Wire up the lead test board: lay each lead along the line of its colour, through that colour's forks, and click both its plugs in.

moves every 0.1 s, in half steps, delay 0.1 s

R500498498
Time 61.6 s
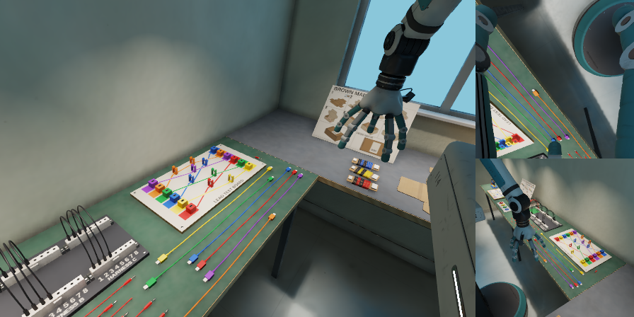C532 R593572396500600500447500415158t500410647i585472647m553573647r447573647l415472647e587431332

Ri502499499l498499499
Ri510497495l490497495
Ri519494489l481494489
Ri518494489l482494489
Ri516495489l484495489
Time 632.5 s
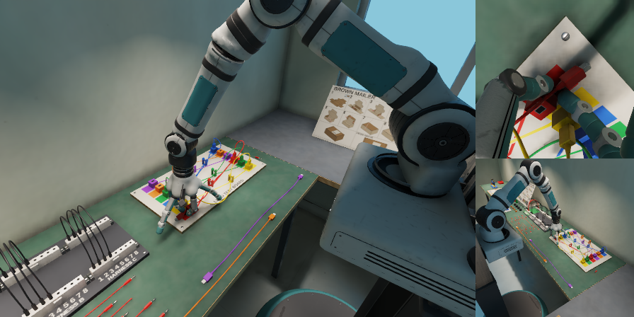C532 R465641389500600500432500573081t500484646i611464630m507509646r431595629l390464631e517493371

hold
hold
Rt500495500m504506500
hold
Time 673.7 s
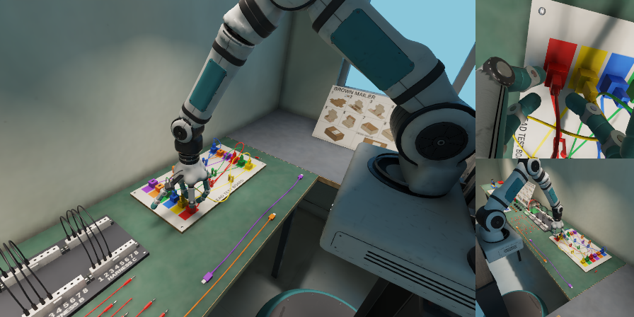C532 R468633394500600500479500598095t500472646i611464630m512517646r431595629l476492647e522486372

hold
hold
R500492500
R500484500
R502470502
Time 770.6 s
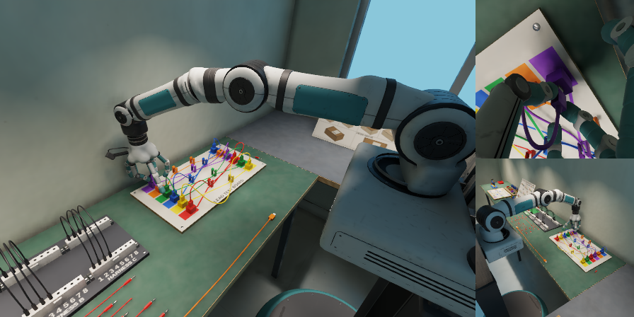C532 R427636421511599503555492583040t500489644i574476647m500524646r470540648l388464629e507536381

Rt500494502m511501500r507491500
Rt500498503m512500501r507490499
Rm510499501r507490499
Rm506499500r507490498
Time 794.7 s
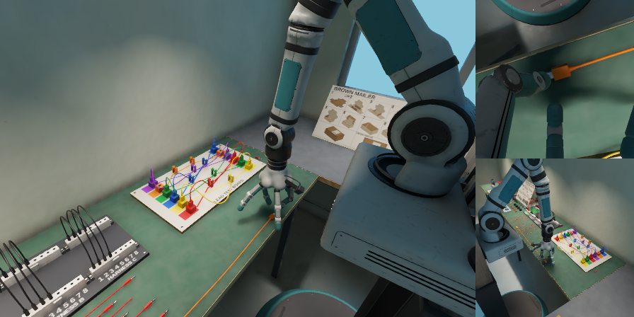C532 R536637395508599493406509533088t500480647i612464629m568593631r488516646l404469641e545474387

hold
hold
hold
hold
R500500500
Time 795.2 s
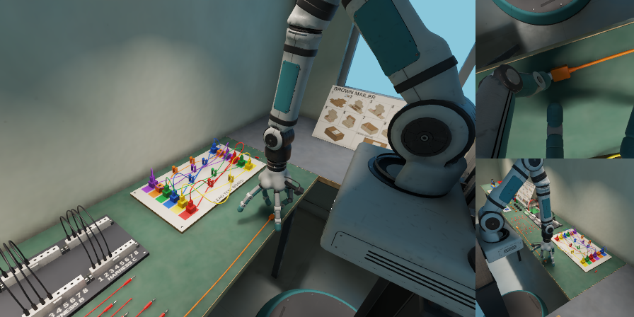C532 R536637395507600494406509533088t500480647i612464629m568593631r488516646l404469641e544475388

hold
hold
hold
R496518483
R491536469
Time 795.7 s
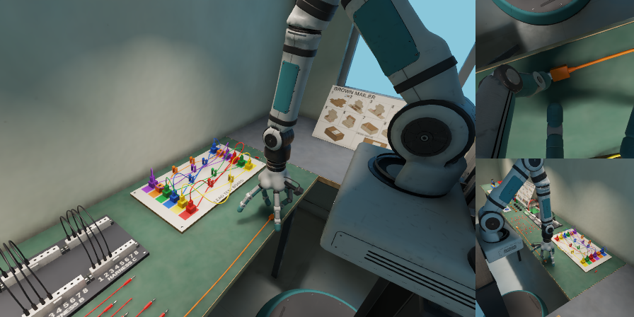C532 R536638395508600494406509533088t500480647i612464629m568593631r488516646l404469641e544475388

R495538475502500500500
R499530490
R500516498
R502504500
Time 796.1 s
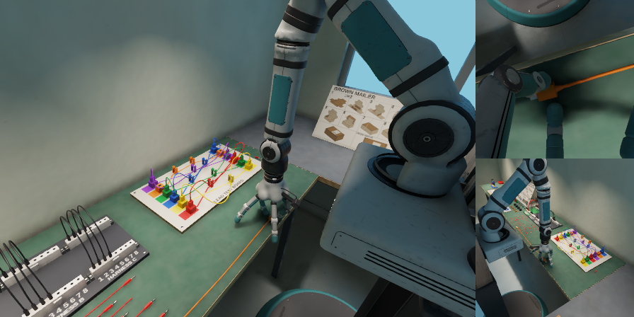C532 R534645391508600494406509533088t500480647i612464629m568593631r488516646l404469641e536481389

Rr498502502
Rr497504503
hold
R504500500r496505503
R506500503r496506504
Rr495507504
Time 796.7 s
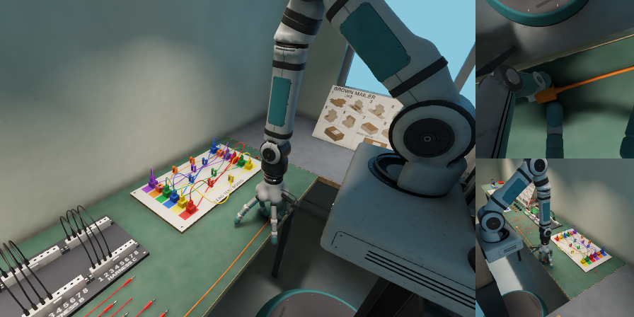C532 R534646391507600495406509533087t500480647i612464629m568593631r489515646l404469641e536482389

R504502502r493507504
Rr491507504
Rr489506504
Rr488505504
Rr487504504
Rt500504500r496495501
Rr499492500
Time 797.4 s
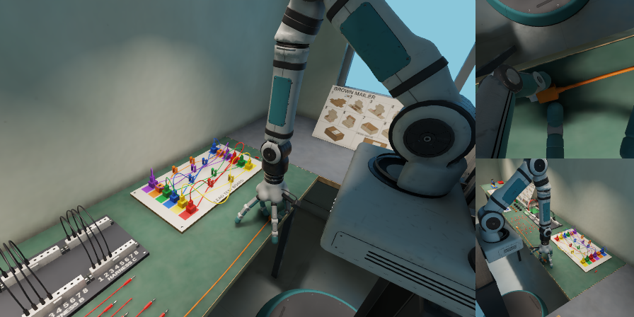C532 R535645391507600495406508533087t500480647i612464629m568593631r489516646l404469641e536482389

hold
R504502498
Rt500502500r499497500
Rt500503499
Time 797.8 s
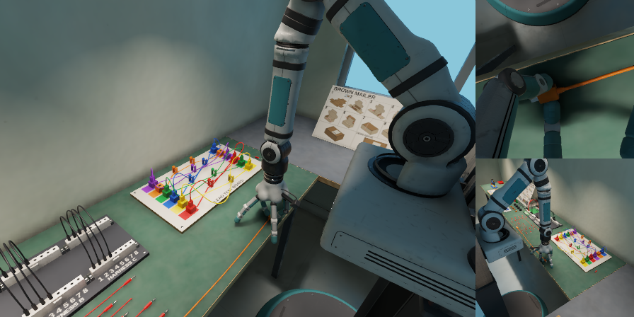C532 R534646391507600495406508533082t500482647i612464629m568593631r489510646l404469641e536482389

R504502498t500504498
Rt500505498
Rt500505497
Rt500506497
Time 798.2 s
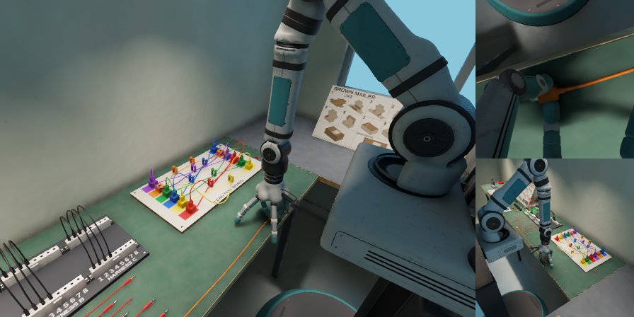C532 R534646391507600495406508533082t500483647i612464629m568593631r488509646l404469641e536482389

hold
Rt500505497
Rt500504498
Rt500503498
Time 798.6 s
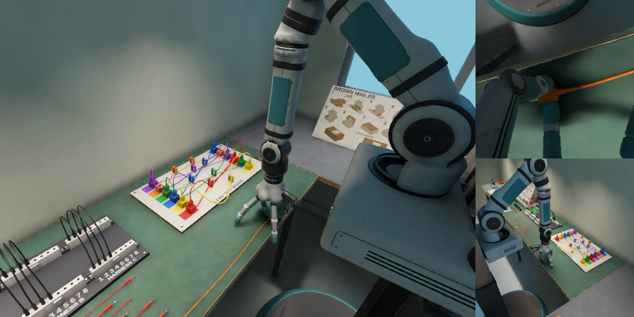C532 R534646391507600495406508533081t500484646i612464629m568593631r488509646l404469641e536482389

Rt500502499
Rt500501500
R504500500
R504498498t500501501
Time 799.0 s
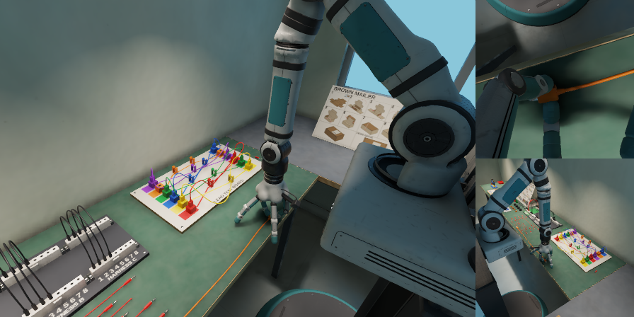C532 R534646391507600495406508533082t500483647i612464629m568593631r488509646l404469641e536482389

R504494498t500502500r499497499
R504488500r499495499
R502482500t500503498r500495499
R502476500t500503497r500495499
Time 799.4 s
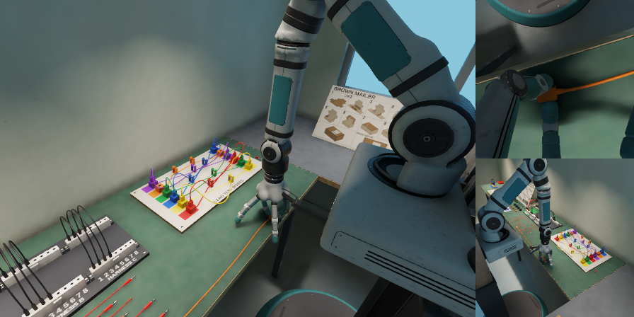C532 R535644391507600494406509533083t500483648i612464629m568593631r486509647l404469641e537481389

R502470500t500503497r501495499
R502464500t500503497r501494498
R502462500r501494498
R502464500t500502499r501494498
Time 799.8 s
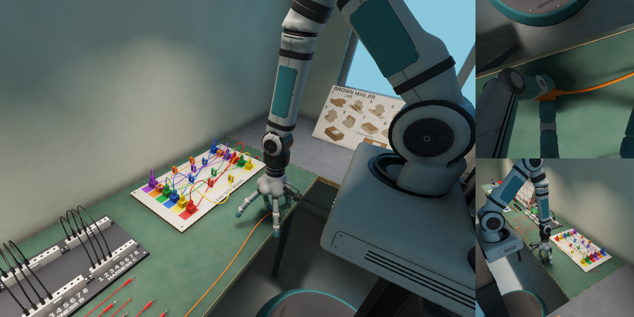C532 R535638391507600494406509533083t500484646i612464629m568593631r484507648l404469641e541475385

R502478500
hold
hold
R502512500
